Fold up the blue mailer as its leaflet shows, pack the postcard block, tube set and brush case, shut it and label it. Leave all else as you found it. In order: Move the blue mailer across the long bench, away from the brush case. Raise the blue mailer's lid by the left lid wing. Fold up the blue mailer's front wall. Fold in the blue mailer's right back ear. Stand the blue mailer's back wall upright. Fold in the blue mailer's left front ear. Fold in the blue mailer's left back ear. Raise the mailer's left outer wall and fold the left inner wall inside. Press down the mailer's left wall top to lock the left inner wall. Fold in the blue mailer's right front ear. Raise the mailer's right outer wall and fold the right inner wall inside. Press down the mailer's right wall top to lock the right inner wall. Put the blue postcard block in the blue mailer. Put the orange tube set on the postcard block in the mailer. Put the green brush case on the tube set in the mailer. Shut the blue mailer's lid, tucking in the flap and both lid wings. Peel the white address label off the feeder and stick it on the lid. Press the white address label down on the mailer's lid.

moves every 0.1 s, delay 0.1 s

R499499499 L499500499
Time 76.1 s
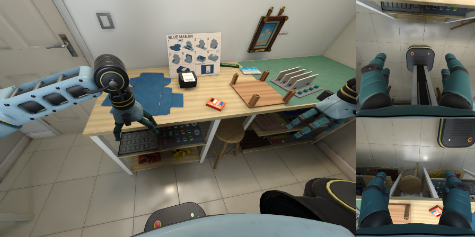C550 R614588311500600499402500478112t519434631i519566631m481566631r481434631e619533234 L460592309500600500598500522112t519566631i519434631m481434631r481566631e395548271 E488549

E509503
E529509
E548515
E551516
E536511
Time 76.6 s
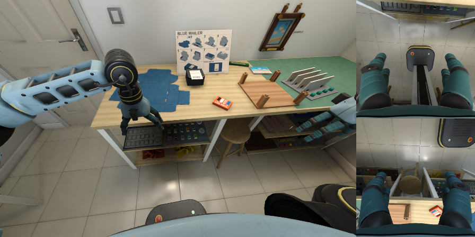C551 R621587300500600499401500487112t519434631i519566631m481566631r481434631e619533224 L468591313500600500599500513112t519566631i519434631m481434631r481566631e399547280 E493551

hold
hold
hold
hold
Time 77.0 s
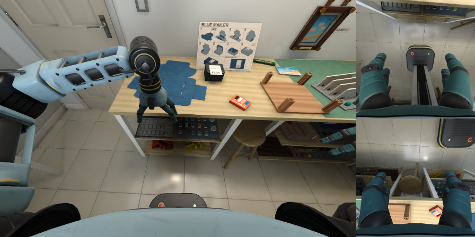C553 R629586285500600499400500500112t519434631i519566631m481566631r481434631e617532209 L478590316500600500600500501112t519566631i519434631m481434631r481566631e406546293 E500553

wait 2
R499500499 L499500499
R499506499e500507500 L499506499e500507500
R499515499e500516500 L499515499e500516500
R499524499e500524500 L499524499e500524500
R499528499e500528500 L499528499e500528500
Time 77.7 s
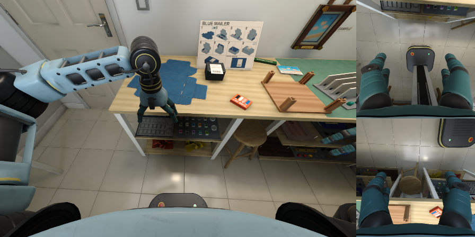C553 R629586285500600499400500500112t519434631i519566631m481566631r481434631e617531209 L478590316500600500600500501112t519566631i519434631m481434631r481566631e406545293 E500553

R499527499e500529500 L499527499e500528500
R499520499e500524500 L499521499e499523501
hold
hold
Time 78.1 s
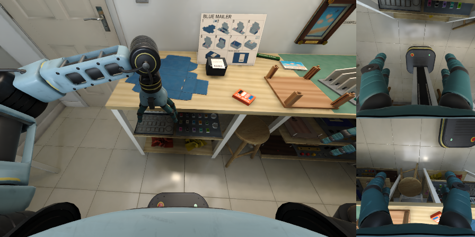C553 R629586284500600499400500500112t519434631i519566631m481566631r481434631e617531209 L478590316500600500600500501112t519566631i519434631m481434631r481566631e406545293 E500553

hold
hold
R499500499 B501501500
B507505499
B517512497
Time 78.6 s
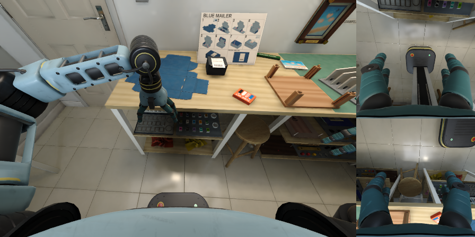C553 R629586285500600499400500500112t519434631i519566631m481566631r481434631e617532209 L478590316500600500600500501112t519566631i519434631m481434631r481566631e406546293 E500553

B528520495
B538526494
B545531493
B550535493
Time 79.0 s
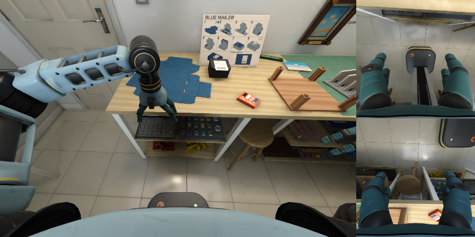C553 R629586285500600500400500500112t519434631i519566631m481566631r481434631e617532210 L478590317500600500600500501112t519566631i519434631m481434631r481566631e405546294 E500553

B552537492
B552537492
B550535492
B545531493
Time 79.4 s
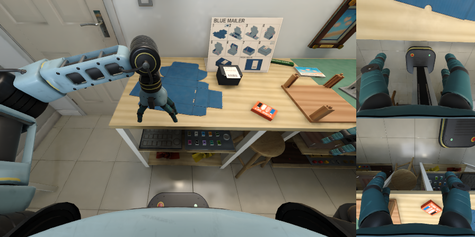C553 R629586285500600499400500500112t519434631i519566631m481566631r481434631e618532209 L478590316500600500600500501112t519566631i519434631m481434631r481566631e407546293 E500553

B538526494
B529521495
B519514497
B509506499
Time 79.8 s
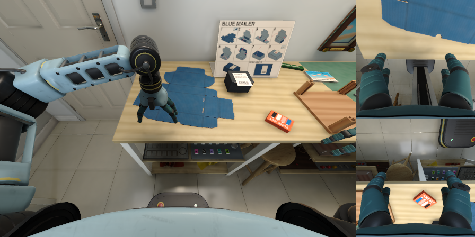C554 R629586284500600499400500500112t519434631i519566631m481566631r481434631e618532208 L479590316500600500600500501112t519566631i519434631m481434631r481566631e407546292 E500553

hold
hold
hold
hold
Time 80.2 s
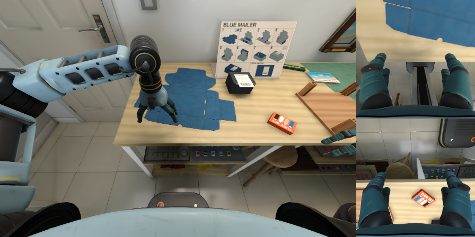C553 R629586284500600499400500500112t519434631i519566631m481566631r481434631e617532209 L478590316500600500600500501112t519566631i519434631m481434631r481566631e406546293 E500553

hold
hold
hold
hold
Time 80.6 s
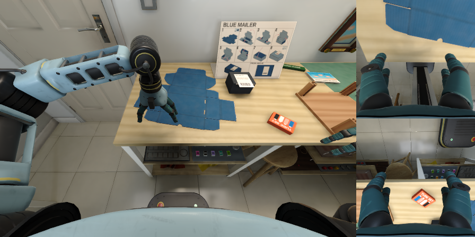C553 R629586284500600499400500500112t519434631i519566631m481566631r481434631e618532209 L478590316500600500600500501112t519566631i519434631m481434631r481566631e407546293 E500553

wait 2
L499500499
L501501497498500498500
L506502492494499494500
L511504487489498489500e495506498
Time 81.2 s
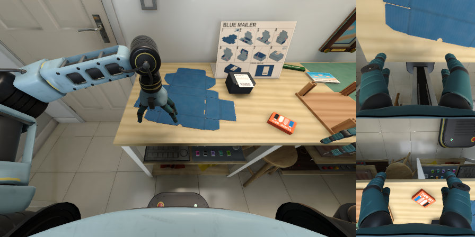C553 R629586285500600499400500500112t519434631i519566631m481566631r481434631e617532209 L479590316500600499600500501112t519566631i519434631m481434631r481566631e406546293 E500553

L517504481484496484500e493509497
L524502476479494479500e491511496
L531497473474491473500e490515495
L536488474469487467500e487517494
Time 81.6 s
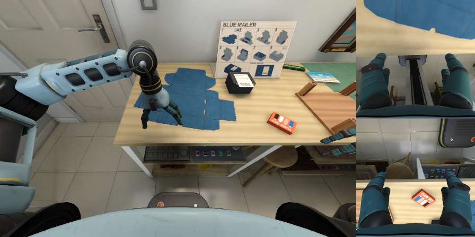C553 R629586285500600499400500500112t519434631i519566631m481566631r481434631e617532209 L484592311516598484599485505112t519566631i519434631m481434631r481566631e405549292 E500553

L540477479464482462500e485520491
L540464490460476458500e484524489
L537451507457469456500e483525487
L529443530453461455500e481526484
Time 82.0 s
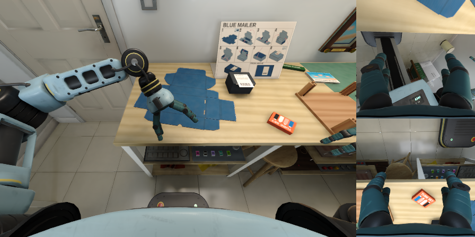C553 R629586285500600499400500500112t519434631i519566631m481566631r481434631e617532209 L498585303555572458583456533112t519566631i519434631m481434631r481566631e401555290 E500553

L516439558450454456500e480524482
L498441587446447457500e482523482
L475450614442442460500e483523481
L449465633437439462500e486523482
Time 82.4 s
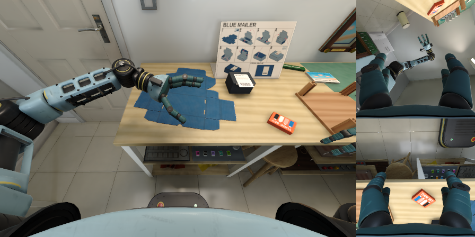C553 R629586285500600499400500500112t519434631i519566631m481566631r481434631e617532209 L507565318595513472531459586112t519566631i519434631m481434631r481566631e395562285 E500553

L424484642433439464500e488521483
L404505639429442464500e492520486
L391528624425446463500e495518489
L387550601423453462500
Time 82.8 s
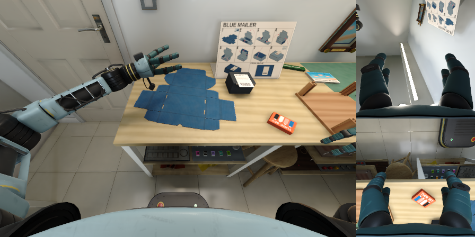C553 R629586284500600499400500500112t519434631i519566631m481566631r481434631e617532209 L487555363587478543464530588112t519566631i519434631m481434631r481566631e391568280 E500553

L394567573421460460500e498517491
L409577543422469458500e500518493
L428579516424477456500e502519494
L450573492428485454500e501516493
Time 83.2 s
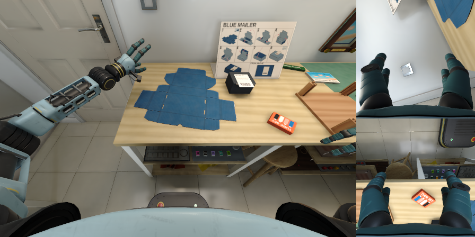C553 R629586284500600499400500500112t519434631i519566631m481566631r481434631e618532209 L452574393550508586467594510112t519566631i519434631m481434631r481566631e389571277 E500553

L471559475434492454500e501512495
L488541463441499454500
L499520458449504455500
L504503456456508456500
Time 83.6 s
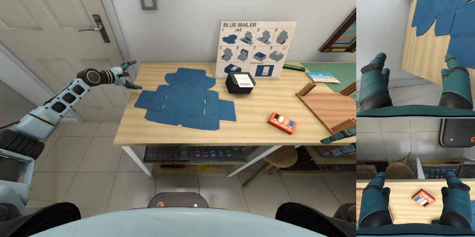C553 R629586284500600499400500500112t519434631i519566631m481566631r481434631e618532209 L439596388555545571518576438112t519566631i519434631m481434631r481566631e390576274 E500553

L505488458464511458500
L504478462472512462500
L501473467479512466500
L498472472484511471500e501503499
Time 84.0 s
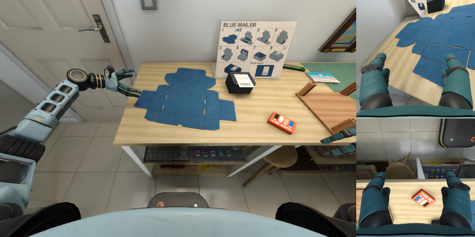C553 R629586284500600499400500500112t519434631i519566631m481566631r481434631e618532209 L441597375578541547536532412112t519566631i519434631m481434631r481566631e390579273 E500553

L496475478489510477500e501501500
L496480483492507483500
L497487489496505489500
L498493494
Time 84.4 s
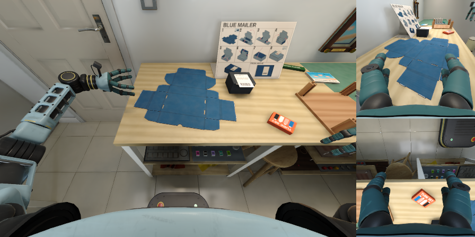C553 R629586284500600499400500500112t519434631i519566631m481566631r481434631e618532209 L440587365594518530530503405112t519566631i519434631m481434631r481566631e389580272 E500553

hold
hold
hold
hold
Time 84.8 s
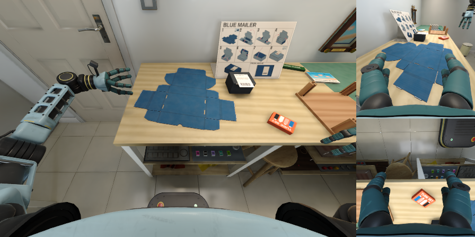C553 R629586284500600499400500500112t519434631i519566631m481566631r481434631e618532209 L440585364595514528528500404112t519566631i519434631m481434631r481566631e390580272 E500553

hold
hold
L500499498
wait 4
R496501503502499501500
R488504512505496505500
R474508527510493511500
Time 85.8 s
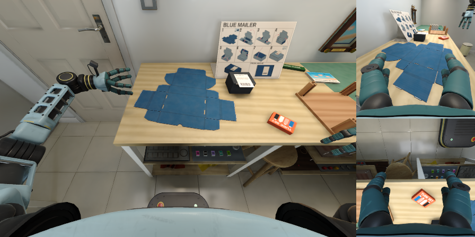C553 R629586285500600500400500500112t519434631i519566631m481566631r481434631e618532209 L440585364595514528528500404112t519566631i519434631m481434631r481566631e389580272 E500553

R457510544517489518500
R438507560524486524500
R419500574531483531500
R402487582536483537500
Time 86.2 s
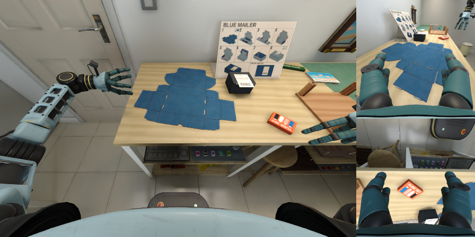C553 R617589297482597514402484488112t519434631i519566631m481566631r481434631e620536213 L440585364595514528528500404112t519566631i519434631m481434631r481566631e389580272 E500553

R388469586540485543500
R380449586541489547500
R378432581540495550500
R383420575535501552500
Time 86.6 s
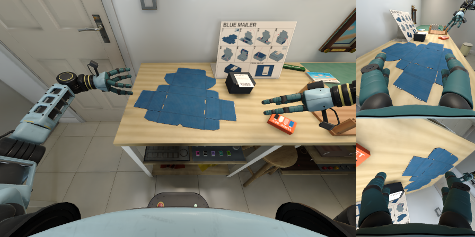C553 R582582326440568542421455458112t519434631i519566631m481566631r481434631e625546226 L440585364595514528528500404112t519566631i519434631m481434631r481566631e389580272 E500553

R392417567528508551500e493525571 Le501500502
R401425560518514547500e485518577
R408442553506519540500e477510578
R411468544494521529500e468501579
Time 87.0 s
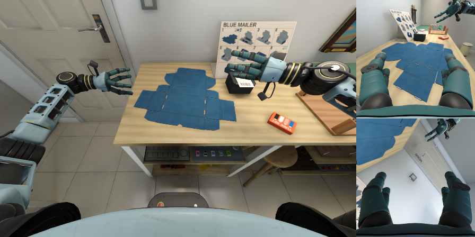C553 R545555350419509559451435442112t519434631i519566631m481566631r481434631e624555249 L440585363595514528528500404112t519566631i519434631m481434631r481566631e389580271 E500553

R412495532484522516500e459495577
R414523518477522501500e453490572
R421547502472520487500
R434563485471518474500
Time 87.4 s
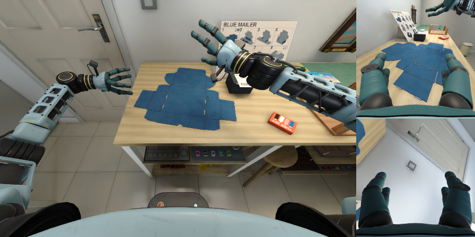C553 R516548363435498576458418461112t519434631i519566631m481566631r481434631e612554273 L440585363595514528528500404112t519566631i519434631m481434631r481566631e389580271 E500553

R452571472472516464500
R472569464475514457500
R491561460478512454500
R507549460481510453500
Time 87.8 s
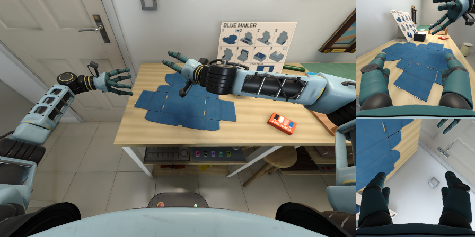C553 R498571357457541580428431496112t519434631i519566631m481566631r481434631e595546289 L440586363595514528528500404112t519566631i519434631m481434631r481566631e390580271 E500553

R517537462483508456500
R522526466486507460500e465476509
R522516471489505467500
R519509478492504474500
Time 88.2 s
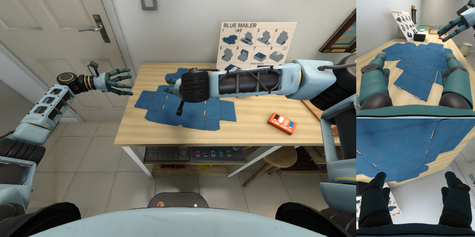C553 R502586345492569572404475514112t519434631i519566631m481566631r481434631e582538295 L440586363595514528528500404112t519566631i519434631m481434631r481566631e390580271 E500553

R513504486495503483500
R508501493
R504500497
hold
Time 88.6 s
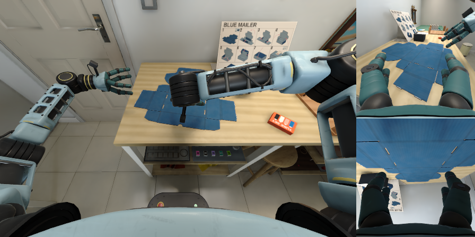C553 R507588339512573567402499518112t519434631i519566631m481566631r481434631e576534296 L440585363595514528528500404112t519566631i519434631m481434631r481566631e390580271 E500553

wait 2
R500500499500500500500
hold
Rt500496498i500504498m500504498r500496498
Rt500487493i500514493m500514493r500487493
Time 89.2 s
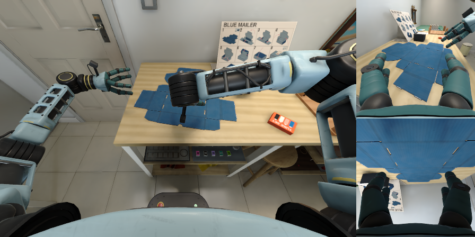C553 R508588339512573567402500518112t519434631i519566631m481566631r481434631e576534296 L440585363595514528528500404112t519566631i519434631m481434631r481566631e390580271 E500553

Rt500478487i500522487m500522487r500478487
Rt500477484i500524484m500524484r500476484
Rt500484488i500517487m500517487r500482487
hold
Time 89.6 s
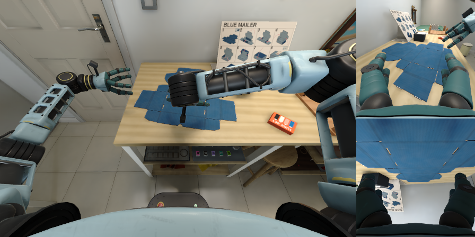C553 R508588339513573567402500518112t519413619i519585621m481585621r481415621e576534296 L440585363595514528528500404112t519566631i519434631m481434631r481566631e390580271 E500553

hold
hold
R502519503 L500499499t500495500i500505500m500505500r500495500
R503539508 L500499499499500500500t500488500i500512500m500512500r500488500
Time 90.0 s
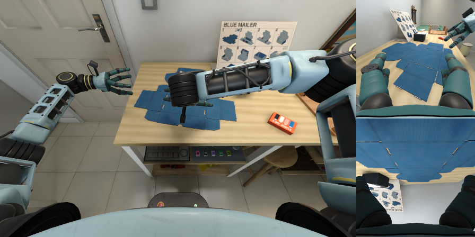C553 R508588339513573567402500518112t519406613i519593614m481593614r481406613e576534296 L440585363595514528528500404112t519566631i519434631m481434631r481566631e390580271 E500553

R504555512e494526508 Lt500488500i500512500m500512500r500488500
R504557512e495525507 L501499499t500489500i500511500m500511500r500489500
R504541508 Lt500489500i500511500m500511500r500489500
R503523503 Lt500489500i500511500m500511500r500489500
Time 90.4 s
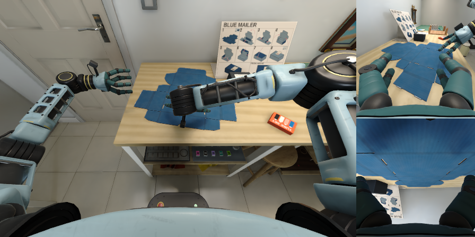C553 R508601342513573567402500519112t519405613i519593614m481593614r481405613e574540298 L440585363595514528528500404093t519554631i519445631m481445631r481555631e390580271 E500553

Lt500489500i500511500m500511500r500489500
Lt500496500i500509500m500509500r500491500
Lt500496500i500504500m500504500r500496500
Lt500499500i500500499m500500499r500500499
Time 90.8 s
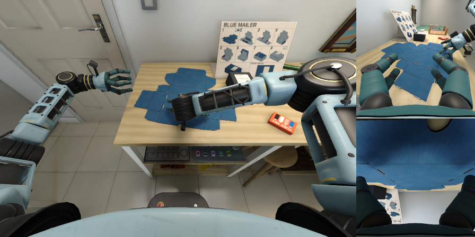C553 R509609343513573567402500518112t519405613i519593614m481593614r481405613e574543299 L440585363595514528528499404066t519541631i519458631m481458631r481542631e390580271 E500553

Lt500491499i500511499m500511499r500489499
Lt500499500i500502500m500502500r500498500
R501498498 L502499498t500491499i500514499m500514499r500486499
Lt500503500i500497500m500497500r500503500
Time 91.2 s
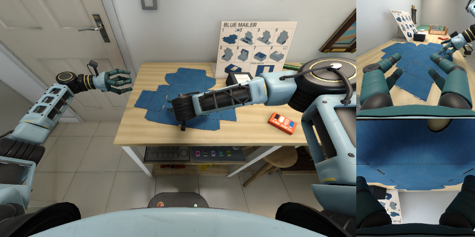C553 R509609343513573567402500518112t519405613i519593614m481593614r481405613e574543299 L440585363595514528528499404054t519535631i519465631m481465631r481535631e390580271 E500553

hold
hold
hold
hold
